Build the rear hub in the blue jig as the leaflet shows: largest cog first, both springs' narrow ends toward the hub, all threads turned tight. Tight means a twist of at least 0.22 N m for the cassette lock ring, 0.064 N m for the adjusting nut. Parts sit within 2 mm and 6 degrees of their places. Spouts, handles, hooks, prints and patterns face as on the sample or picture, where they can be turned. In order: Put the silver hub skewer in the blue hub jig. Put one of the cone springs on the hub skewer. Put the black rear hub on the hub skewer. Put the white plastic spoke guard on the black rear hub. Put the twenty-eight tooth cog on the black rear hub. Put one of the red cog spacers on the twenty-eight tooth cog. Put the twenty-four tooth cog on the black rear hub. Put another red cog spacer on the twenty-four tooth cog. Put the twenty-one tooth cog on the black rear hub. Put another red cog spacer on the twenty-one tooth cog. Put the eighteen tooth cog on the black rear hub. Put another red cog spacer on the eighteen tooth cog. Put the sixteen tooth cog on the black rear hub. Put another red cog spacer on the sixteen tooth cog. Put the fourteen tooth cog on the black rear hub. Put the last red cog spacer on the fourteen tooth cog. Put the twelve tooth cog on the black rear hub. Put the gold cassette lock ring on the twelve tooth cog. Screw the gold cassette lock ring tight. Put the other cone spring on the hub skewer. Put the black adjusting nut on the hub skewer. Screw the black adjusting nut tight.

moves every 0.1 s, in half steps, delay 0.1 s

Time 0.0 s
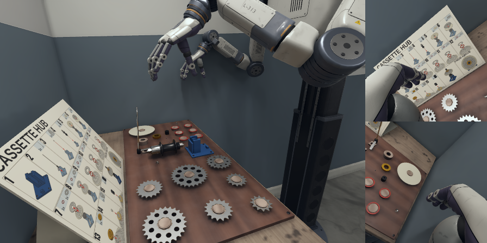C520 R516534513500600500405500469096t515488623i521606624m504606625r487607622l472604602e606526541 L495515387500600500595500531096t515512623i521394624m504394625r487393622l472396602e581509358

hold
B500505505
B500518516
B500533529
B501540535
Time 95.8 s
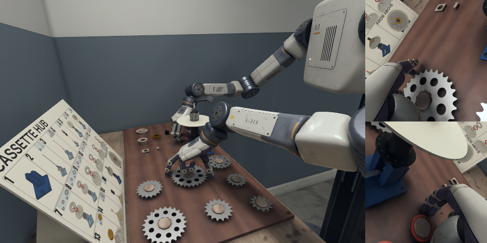C520 R498592448499600499433499426054t515512624i524581625m507582625r490540566l479539559e586549504 L505594380503600500597497477096t515513623i525365607m504370619r490460566l478461559e566531301

hold
Lt499495501m500507503
Lt497496501
Lt497495501m500507503
Lm500507503
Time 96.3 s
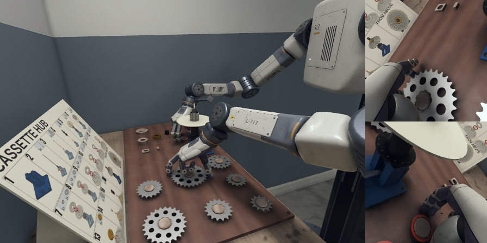C520 R498592448499600499433499426054t515512624i524581625m507582625r490540566l479539559e586549504 L505594380503600500597497477096t513509624i525365607m504376622r490460566l478461559e566531301

Lt499496501m500507503
Lt500493501m499507502
Lt500492501m499507502
Lt498492501
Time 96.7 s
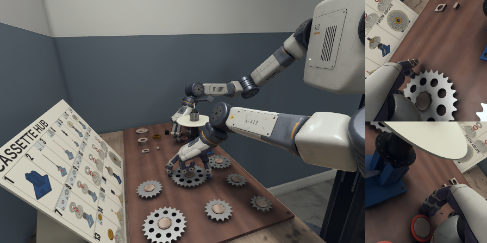C520 R498592448499600499433499426054t515512624i524581625m507582625r490540566l479539559e586549504 L505594380503600500597497477096t512507624i525365606m504380623r490460566l478461559e566531301

Lt497493501
Lm500507503
Lt497493501
hold
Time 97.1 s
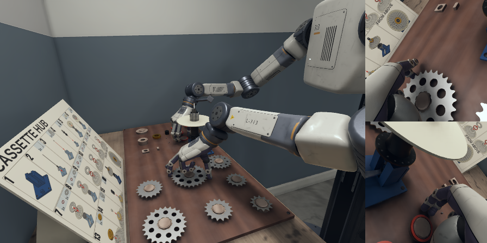C520 R498592448499600499433499426054t515512624i524581625m507582625r490540566l479539559e586549504 L505594380503600500597497477096t510506624i525365606m503379623r490460566l478461559e566531301

hold
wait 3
L500498500
L500490500
L500476500
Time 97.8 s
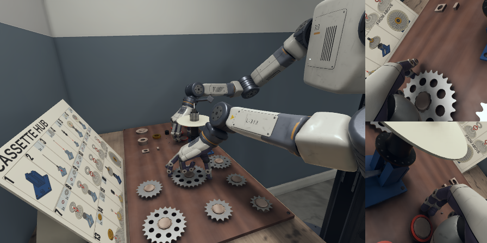C520 R498592448499600499433499426054t515512624i524581625m507582625r490540566l479539559e586549504 L505593380503600500597497477096t509506624i525365606m503379623r490460566l478461559e566531301

L501448504500504503500e491476492
L502422509500508503500e485464489
L503402516500512500500i501498498m500503501
L504390520500516500500
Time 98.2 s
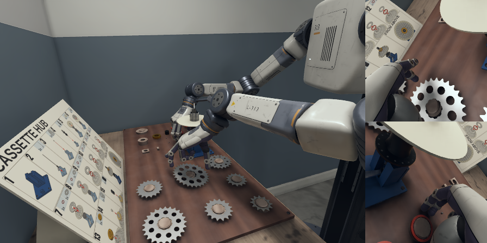C520 R498592448499600499433499426054t515512624i524581625m507582625r490540566l479539559e586549504 L506582381502600500596498474096t508500625i525365606m503386626r490460566l478461559e565527300

L503384526501518502500
L506386529501518502500i500498498
L507390536500518500500e467456514
L509394545500520500500i500498498e461456525
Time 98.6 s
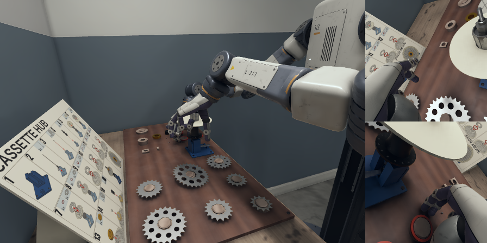C520 R498592448499600499433499426054t515512624i524581625m507582625r490540566l479539559e586549504 L507559387501600500593499462096t508500625i525364606m503387626r490460566l478461559e561519299

L513410565500520500500i500498498
L515430584500520500500
L519460601503520500500
L520488608501518502500
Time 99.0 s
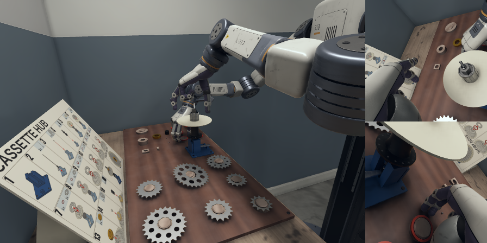C520 R498592448499600499433499426054t515512624i524581625m507582625r490540566l479539559e586549504 L509542401500600500587500450096t508500625i525363605m503387626r490460566l478461559e552513307

L521516603504514505500
L517532582505512506500e481522555
L510548546506506508500
L506550516506502508500
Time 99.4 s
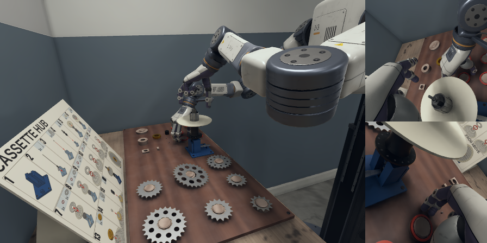C520 R498592448499600499433499426054t515512624i524581625m507582625r490540566l479539559e586549504 L513546420497600502581504441096t508500625i525363604m503387626r490460566l478461559e545516322

L503534500507500505500
L500514497
hold
hold
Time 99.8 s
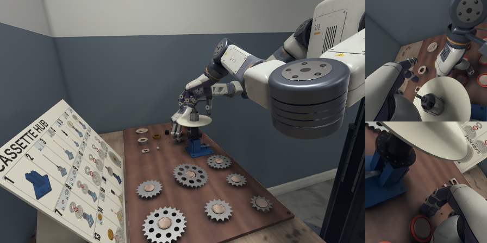C520 R498592447499600499433499426054t515512624i524581625m507582625r490540566l479539559e586549504 L513551420494600506581508442096t508500625i525363604m503387626r490460566l478461559e546520322

Li500502501
hold
hold
Lt507513498i500497497m501483493
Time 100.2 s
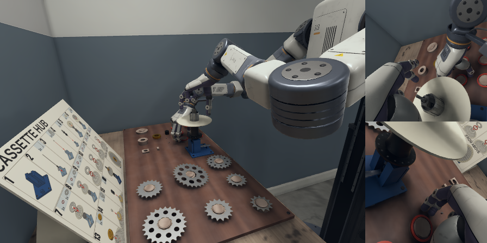C520 R498592448499600499433499426054t515512624i524581625m507582625r490540566l479539559e586549504 L513551420494600506581508442096t508500625i525367608m503387626r490460566l478461559e546520321

hold
hold
hold
hold
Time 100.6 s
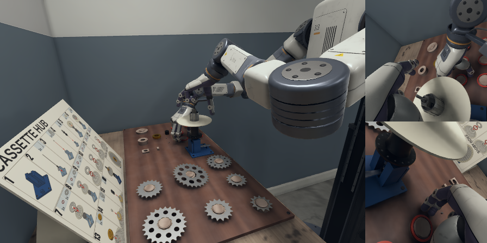C520 R498592448499600499433499426054t515512624i524581625m507582625r490540566l479539559e586549504 L513551420494600506581508442096t515512623i525366607m504370619r490460566l478461559e546520321

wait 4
L497500484498508501500
L493500467497514503500
L488500442495524504500
L486500423495532504500
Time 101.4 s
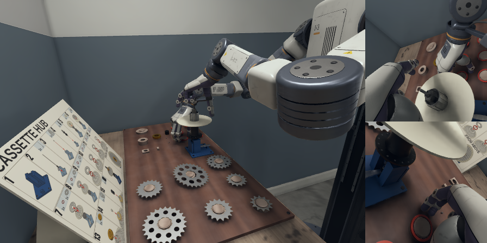C520 R498592448499600499433499426054t515512624i524581625m507582625r490540566l479539559e586549504 L513551416494600505577508436096t515512623i525366607m504370619r490460566l478461559e548519318

L484498412495536507500
L484498412495538507500
L485504413494538505500
L485510419494538505500e542470441
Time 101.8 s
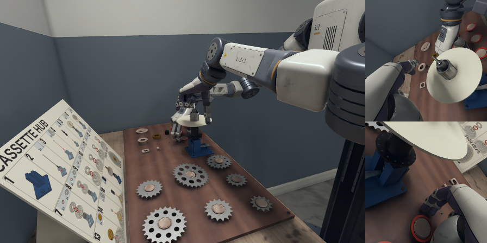C520 R498592447499600499433499426054t515512624i524581625m507582625r490540566l479539559e586549504 L509551399490600503558508419096t515512623i525366607m504370619r490460566l478461559e556515303

L485518429494538505500
L487526438492538506500
L491538445492538506500
L493546454492538506500
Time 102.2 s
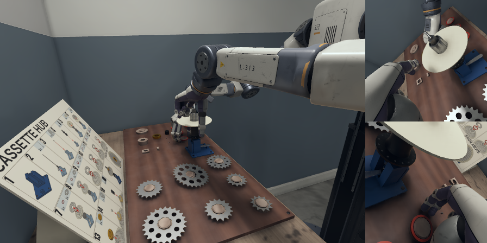C520 R498592448499600499433499426054t515512624i524581625m507582625r490540566l479539559e586549504 L506555385487599501534506406096t515512623i525366607m504370619r490460566l478461559e563510293

L493556464494538505500
L494564471494538505500
L495570478492538506500
L497576484492538506500
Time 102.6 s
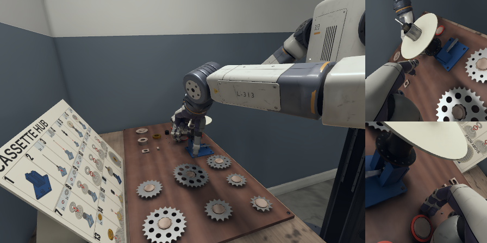C520 R498592448499600499433499426054t515512624i524581625m507582625r490540566l479539559e586549504 L505567378484599501509503400096t515512623i525366607m504370619r490460566l478461559e565513292

L501582492494538505500
L502584496494534505500
L500572500495524504500e491524520
L499558498497512503500
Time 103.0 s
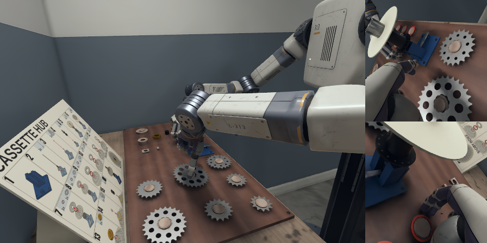C520 R498592448499600499433499426054t515512624i524581625m507582625r490540566l479539559e586549504 L505583376480598501484498401096t515512623i525366607m504370619r490460566l478461559e564519296

L500532500
R500500500
hold
hold
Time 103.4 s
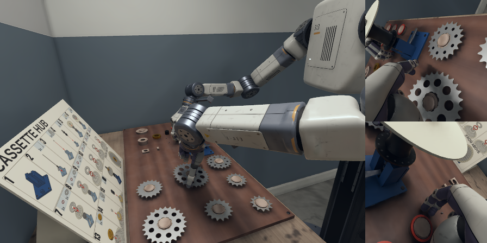C520 R498592448499600499433499426054t515512624i524581625m507582625r490540566l479539559e586549504 L505589376480598501481497402096t515512623i525366607m504370619r490460566l478461559e564522298

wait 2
L500510500500502500500
L500518500
L500522500
L499520498
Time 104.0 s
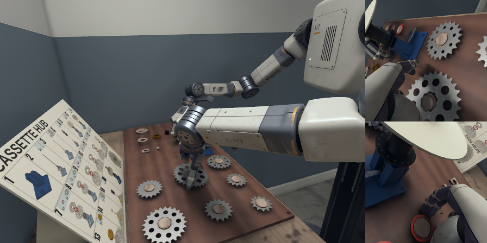C520 R498592448499600499433499426054t515512624i524581625m507582625r490540566l479539559e586549504 L505591376480598501480497402096t515512623i525366607m504370619r490460566l478461559e564523298

L500514500
hold
hold
hold
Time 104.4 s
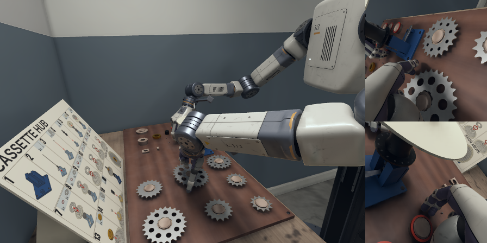C520 R498592448499600499433499426054t515512624i524581625m507582625r490540566l479539559e586549504 L505593376480598501480497402096t515512623i525366607m504370619r490460566l478461559e564524299

Li500498498
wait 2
Lt498498500m500507503
Lt497493501
Lm500507503
Lt501494502m500507503
Lt502493502m500507503
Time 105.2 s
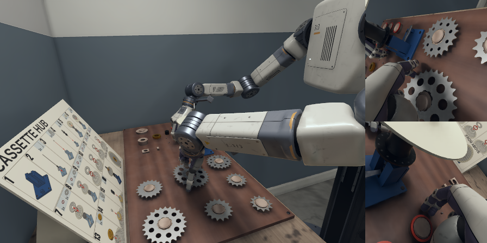C520 R498592448499600499433499426054t515512624i524581625m507582625r490540566l479539559e586549504 L505593376480598501480497402096t513507624i525367608m504377622r490460566l478461559e564524299

Lt503492502m499507503
Lt502494501m499507502
Lt498494500
Lt495492500
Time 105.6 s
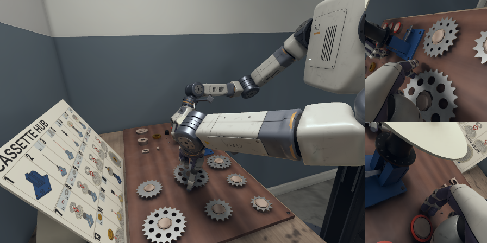C520 R498592448499600499433499426054t515512624i524581625m507582625r490540566l479539559e586549504 L505593376479598501480497402096t516506625i525367608m503379623r490460566l478461559e564524299

Lt492487501
Lt495483501
hold
hold
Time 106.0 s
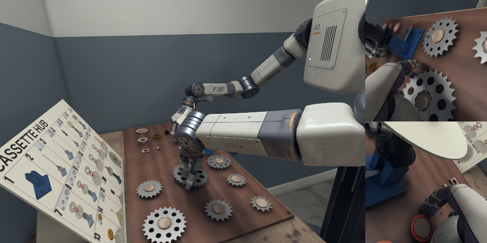C520 R498592448499600499433499426054t515512624i524581625m507582625r490540566l479539559e586549504 L505593376480598501480497402096t509504624i525367608m503378622r490460566l478461559e564524299

Lt506499502m500501501
hold
Lt504499501
Lt501502499
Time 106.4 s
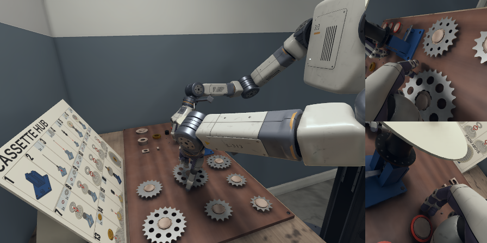C520 R498592448499600499433499426054t515512624i524581625m507582625r490540566l479539559e586549504 L505593376479598501480497402096t513505625i525366608m503376622r490460566l478461559e564524299

Lt501507498
Lt501504499m500501500
Lt499501500
Lt497502499
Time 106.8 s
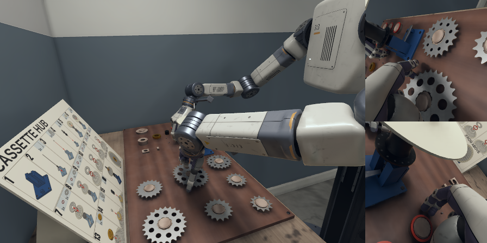C520 R498592448499600499433499426054t515512624i524581625m507582625r490540566l479539559e586549504 L505593376480598501480497402096t514510623i525366608m503377622r490460566l478461559e564524299

hold
Lt498503499
Lt500502499
hold
hold
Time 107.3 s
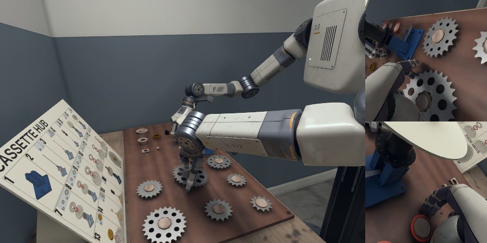C520 R498592448499600499433499426054t515512624i524581625m507582625r490540566l479539559e586549504 L505593376480598501480497402096t511514622i525366607m503377622r490460566l478461559e564524299

L502500499500496500500t500501499
L503500500t499502499
L503500500501496502500t499503499
Lt499504499
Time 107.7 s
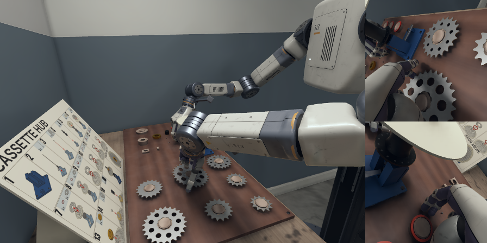C520 R498592448499600499433499426054t515512624i524581625m507582625r490540566l479539559e586549504 L505593376479598501482497402096t511515621i525366607m503377622r490460566l478461559e564524298

Lt501501500
Lt502497501
hold
Lt503495502m501507502
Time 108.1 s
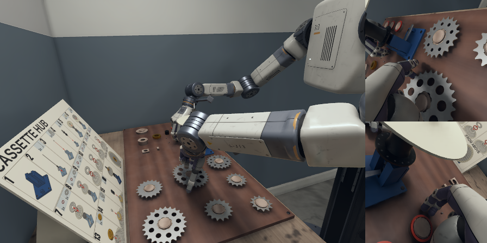C520 R498592448499600499433499426054t515512624i524581625m507582625r490540566l479539559e586549504 L505593376479598501483498401096t512516621i525366607m503377622r490460566l478461559e564524298

Lt499502500
Lt498501500m502507502
Lt498500500m502507502
Lt499496501
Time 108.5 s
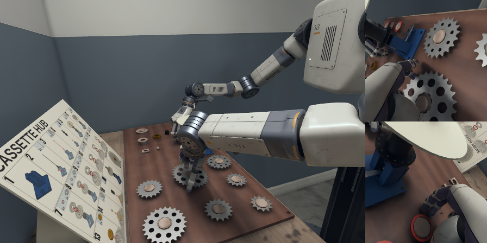C520 R498592448499600499433499426054t515512624i524581625m507582625r490540566l479539559e586549504 L505593376479598501483498401096t512515622i525366607m504381623r490460566l478461559e564524298

Lt500494502m501507502
Li501498498
Lt500497501
hold
Lt500501499i500498498
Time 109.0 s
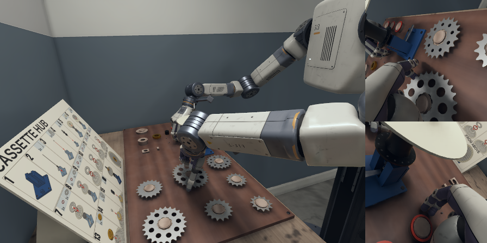C520 R498592448499600499433499426054t515512624i524581625m507582625r490540566l479539559e586549504 L505593377479598501483498401096t511510624i525366607m505382623r490460566l478461559e564524298

Lt498502499
Lt498500499
Lt499493501
Lt505477502
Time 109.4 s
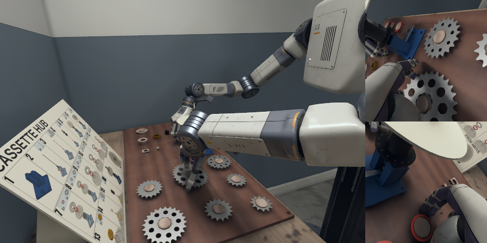C520 R498592448499600499433499426054t515512624i524581625m507582625r490540566l479539559e586549504 L505593377479598501483498402096t509510623i525366607m505382623r490460566l478461559e564524298

Lt507472501
Lt507467499
Lt507469493
Lt509471492m501504501
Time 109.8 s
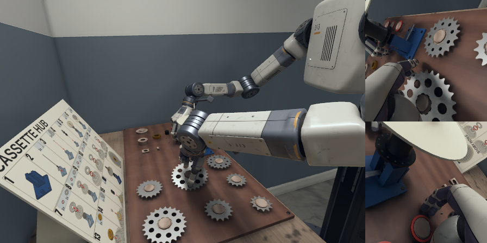C520 R498592447499600499433499426054t515512624i524581625m507582625r490540566l479539559e586549504 L505593376478598501483497401096t514486624i525366607m505385624r490460566l478461559e564524298

Lt509476493
Lt509488499
Lt507501504
Lt496512503m501488496
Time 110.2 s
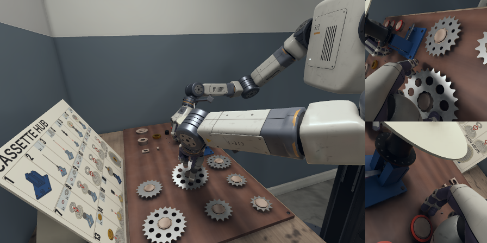C520 R498592448499600499433499426054t515512624i524581625m507582625r490540566l479539559e586549504 L504592376478598500483496402084t518473621i525365607m506384623r490460566l478461559e564523298

Lt493520504m501482493
Lt493527502i500499499m501481491
L500510497503500497500t497525500m500492496
Lt503523496m499501501
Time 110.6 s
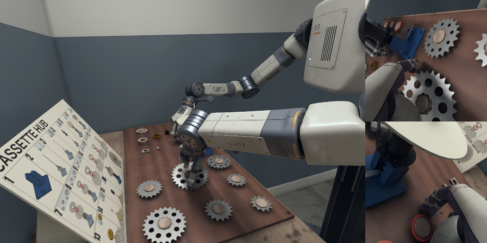C520 R498592448499600499433499426054t515512624i524581625m507582625r490540566l479539559e586549504 L505593376479598501483497402096t511496626i525365607m507366616r490460566l478461559e564524298

Lt507522494m499504503
Lt505507498m499504503
Lt501498500m499502501
Lt498494502m498501501
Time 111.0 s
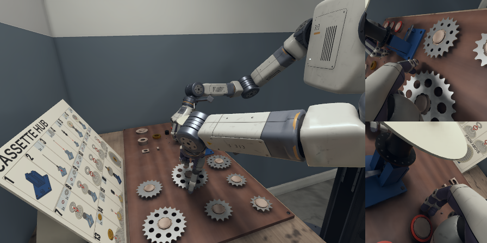C520 R498592448499600499433499426054t515512624i524581625m507582625r490540566l479539559e586549504 L505593376479598501483498402096t517516622i525366607m506369619r490460566l478461559e564524298

Lt498497501
Lt499500500m499500500
hold
hold
L494500499498502501500t500501500i500497497
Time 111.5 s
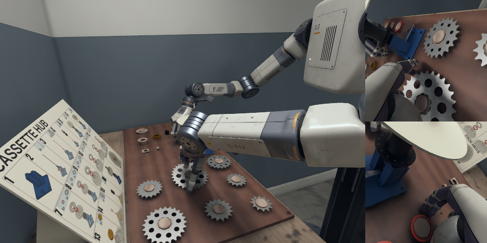C520 R498592448499600499433499426054t515512624i524581625m507582625r490540566l479539559e586549504 L505593376479598502483498402096t515512623i525366607m504370619r490460566l478461559e564524298

L489500499
L489500499
L494500499498500501500
hold
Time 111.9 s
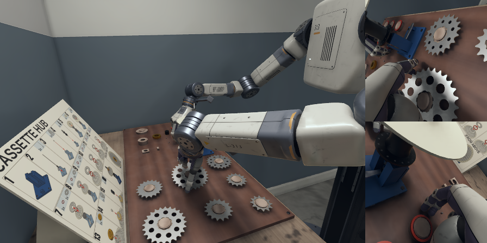C520 R498592448499600499433499426054t515512624i524581625m507582625r490540566l479539559e586549504 L503593376479598501482497402096t515513623i525365606m504370619r490460566l478461559e564524299

hold
hold
Lt500491502m500509504
hold
Lt500492501
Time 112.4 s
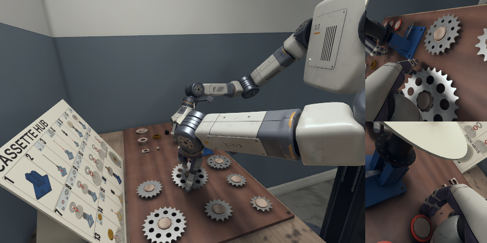C520 R498592448499600499433499426054t515512624i524581625m507582625r490540566l479539559e586549504 L503593376478598500482496402096t515508624i525365606m504375621r490460566l478461559e563524299

Lt500496500m500503501
hold
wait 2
Lt499501500
Lt499500500
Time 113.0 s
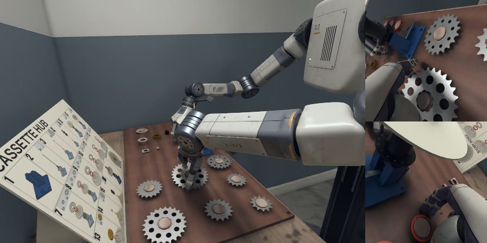C520 R498592448499600499433499426054t515512624i524581625m507582625r490540566l479539559e586549504 L503593376478598500482496402096t515503624i525365606m504379623r490460566l478461559e563524299

Lt500499500
Lt500499500
hold
Lt501499500
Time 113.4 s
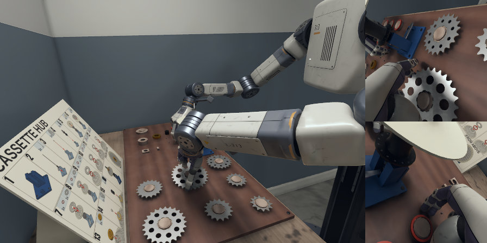C520 R498592448499600499433499426054t515512624i524581625m507582625r490540566l479539559e586549504 L503593376478598500482496402096t514503624i525364606m504380623r490460566l478461559e563524299

Lt499507499m500491496
Lt500506499
Lm500492497
Lt500506499
Lt500505499
